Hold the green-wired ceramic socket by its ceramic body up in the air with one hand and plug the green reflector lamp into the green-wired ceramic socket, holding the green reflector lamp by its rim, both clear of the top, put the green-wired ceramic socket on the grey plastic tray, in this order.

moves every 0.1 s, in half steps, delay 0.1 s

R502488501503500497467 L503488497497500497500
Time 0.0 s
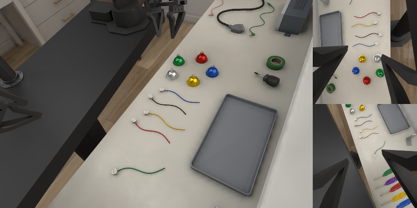C552 R429579313547581535577481440066 L497600390492587451431531566066

R504492501501498496500 L503492497498500496500
R509498502498494493500 L500498500498502493500
R516512503492488488500 L499510504500504487500
R524532502486482483500 L495524512504508480500
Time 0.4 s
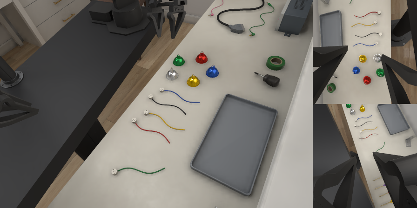C552 R430579314548580535578479441033 L498600390493587451432532566066

R533552502478472476500 L497536519506512468500
R541566501472462468500 L502542528507518458500
R548574496464454462500 L512544532507522448500
R553578493458448456500 L524542536508528441500
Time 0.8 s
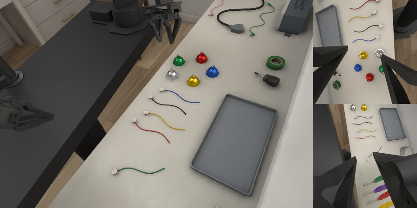C552 R434588314552578533583462459033 L497608394503590456442538572066

R553574490452444454500 L534536534506532437500
R552568492451440453500 L542528531506536437500
R546560492451438453500 L546520526504540437500
R543554492451436453500 L546512523504542437500
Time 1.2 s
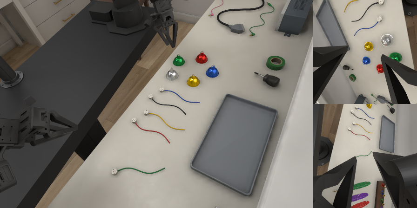C552 R442600312561573531577436499033 L502616400524588458468548582066

R539548494452436454500 L546506521504544440500
R536544494452436454500 L547500519502546442500
R532540496452436454500 L545496515504548443500
R527538499454434455500 L542496515504550446500
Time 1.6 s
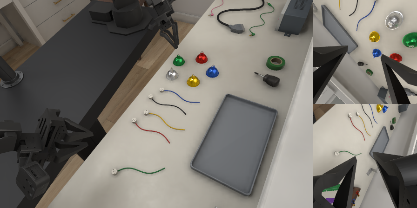C552 R448609311566566535551426543033 L509619403539579453505549587066

R524534500454432455500 L538498514506550450500
R521534497455432457500 L534502516508552451500
R514534502455428457500 L524508515509556455500
R509534502455428457500 L515512516509558458500
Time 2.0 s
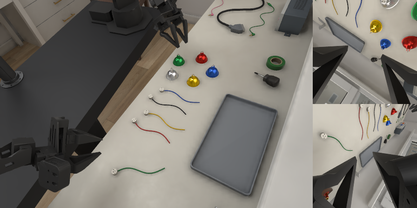C552 R452615311567561543512434574033 L515619406546569444542539582066

R504536501458428456500 L513516524510558461500
R500536500461426456500 L508520531511560462500
R494538498464428456500 L501522535509560465500
R490538497467428456500 L498526543509560468500
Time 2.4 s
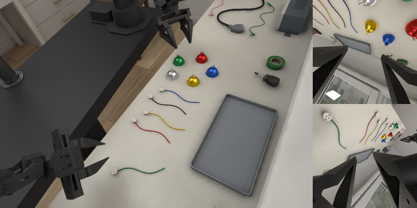C552 R453621311561557555465457583033 L517622409540563434573521565066

R488538495470432458500 L492528549505558473500
R488534492476438464500 L489532553504554477500
R491532492482444466500 L487532552500548482500
R494526492485452469500 L487534549499540486500
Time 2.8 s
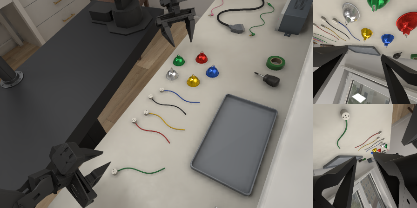C552 R450629310550556566429482569033 L516627417528561426592506539066

R497526492489460472500 L488532542498534487500
R498524493491468477500 L490530533497524492500
R501522493494476482500 L495524525497516495500
R502516494498486487500 L500518513
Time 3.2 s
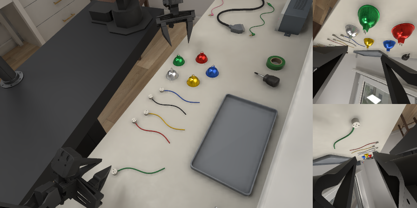C552 R448634308542554572414498552033 L514633424518559422598500522066

R505510497 L503510505
hold
L508498499498500496500
R510492501501500496500
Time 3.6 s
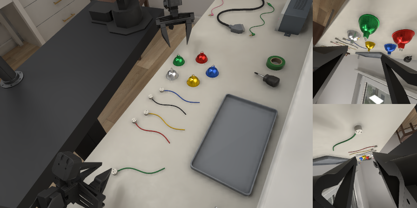C552 R447637307540554574412501547033 L513635425515559421598500520066

hold
hold
R512498505 L505502494
R514508512 L503516484
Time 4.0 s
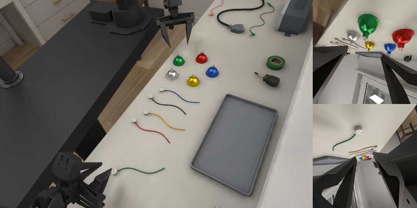C552 R447637307540554574412501547033 L513636425516559421598500519066

R515524516 L501536477498500499500
R514540520501498498500 L498558472
R514546520 L501566477499500502500
R514546515 L504562483
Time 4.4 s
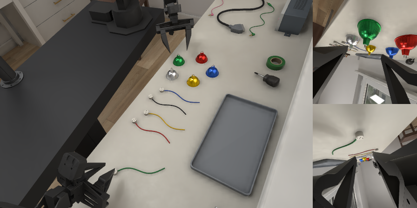C552 R448642309540555574412501547033 L512642423516559421598499519066

R513534509 L506546490500498500500
R512518505 L508528494
R510506503501500496500 L508514497
hold
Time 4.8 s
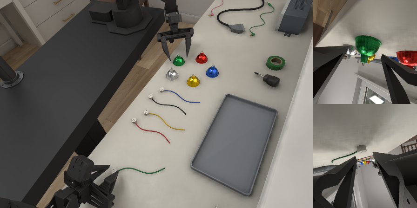C552 R449649310539555574412501547033 L512650421515560422598500519066

hold
hold
R509492505503500497493 L507496498497500497493
R509494502 L507500498
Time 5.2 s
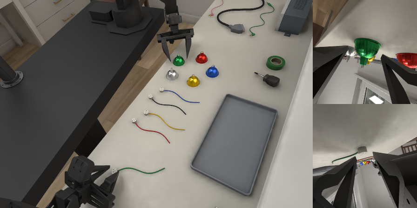C552 R449649310540555574412501547031 L512651421515560422598500519066

R508496499 L508502499
R508500499 L507506501
R510502498500502497500 L507510501500498497500
R511504496 L508510499
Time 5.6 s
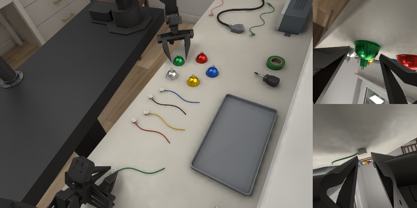C552 R449650310539555574411501546026 L512652422515560421598500519059

R511502496 L508508499
R511502499 L508504497
R511500499 L507502498
hold
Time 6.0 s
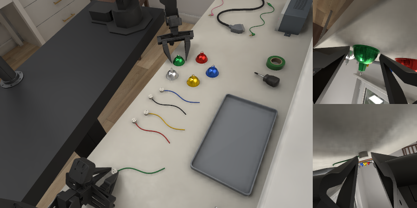C552 R449652310540555573412501547026 L512654422516560422598500520059

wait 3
R508492499
R507492501504500495500
R506494500
R504494498
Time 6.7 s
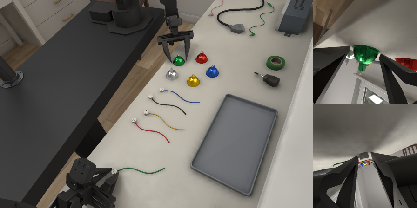C552 R449652310540555574412501547026 L512654422516560421598500520059

R503496497504502495500
hold
R500496497
hold
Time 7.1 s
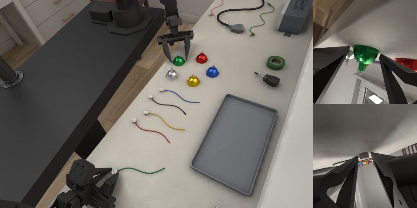C552 R449652310541553574412502547026 L512654422516560421598500520059

hold
R501496498501500498474 L505500497500500497460
L505500497500502497460
L507500498500500497460
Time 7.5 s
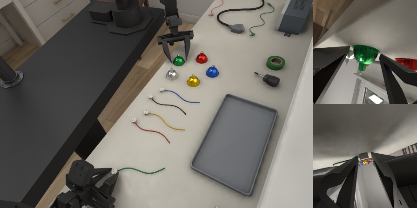C552 R449652310541553574412502547026 L512654422516560421598500520056

L507500498500502497490
L507500498501500498490
L507500498501500498490
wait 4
R503492500 L508494497500500497500
R504488501 L510484495498502499500
R507480501503500500500 L513466488495502496500
R509468502504498498500 L518444482493504496500
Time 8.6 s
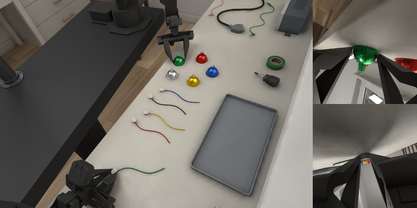C552 R449652309541553575412501547016 L512654422515559421598501520048

R512454505504498498500 L521416473491508489500
R519438506504496495500 L519396466490512484500
R522424508505496494500 L510376451491520471500
R525416511505496494500 L498364438488530458500
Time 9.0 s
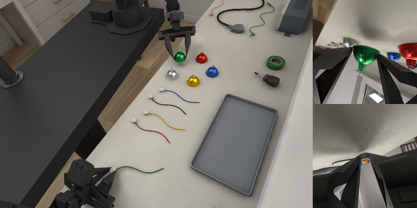C552 R448649310538553576411498546016 L514644419514556418598501518048

R525410514505494494500 L483364422488538443500
R523408517505494494500 L472374410486544430500
R521406518504494493500 L465388402485544422500
R522406521504492493500 L467400400482542419500
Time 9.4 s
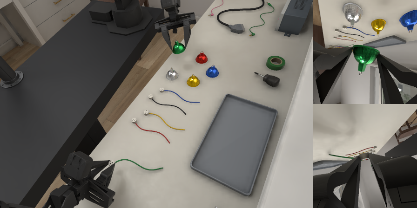C552 R450639312536551578411495545016 L512625408512548413597476500048

R522406521 L471410402481538418500
R522406521501492493500 L477414404476536417500
R520404523501492493500 L478418405475532415500
R520404525500492494500 L480418407472530416500
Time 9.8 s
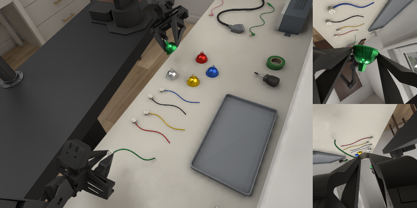C552 R452629314533550580410493542016 L505613394509537407575436482048

R519406530 L478420405471526417500
R521408531500494494500 L478424405469524419500
R520410533500494494500 L477424407469520419500
R521410534500494494500 L474420407467518419500
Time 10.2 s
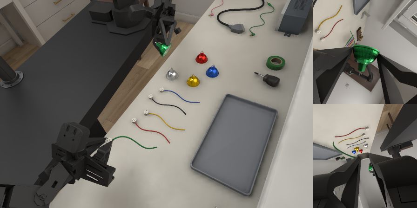C552 R453618318530551580409491540016 L501603379506520402533407483048

R520408535500494494500 L471414407464514419500
R522408539500494494500 L467410409461512419500
R523408541501496496500 L464404409458508420500
R525410545502496494500 L462402409457504421500
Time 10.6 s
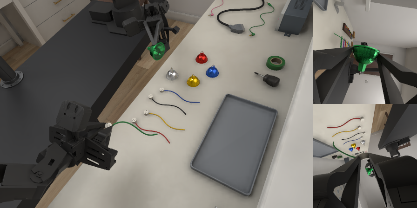C552 R456609323527553581408488538016 L496592366501502400485401498048

R524410549504496495500 L460398411454502421500
R522410551504498495500 L458396414451500424500
R518412550505498497500 L456398423450498429500
R516416546505500497500 L453402431450496436500
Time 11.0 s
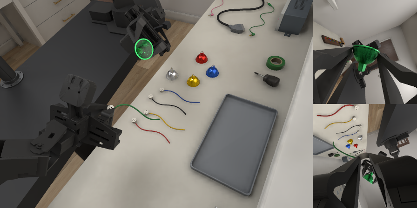C552 R459600329524553581408486537016 L490579352495481402443420518048

R513420537508500497500 L453408441452496443500
R511424530508502497500 L453416450455496451500
R507428522510502495500 L457428455458496459500
R507430516510504495500 L458440459462496468500
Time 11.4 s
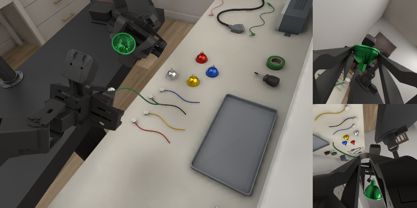C552 R461592335524552582409482538016 L482567342486462409420450533048

R504432514510504495500 L460458463468496476500
R502432510 L463472469476498482500
R501438508506502492500 L473482477483498489500
R500444506 L483486486
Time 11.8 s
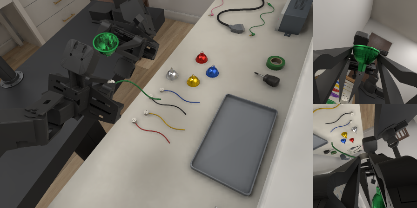C552 R462588337525550583411479540016 L476562336481451415412470537048

R500450506505500491500 L492486494
L497484497493500499500
R499456504505500491500
hold
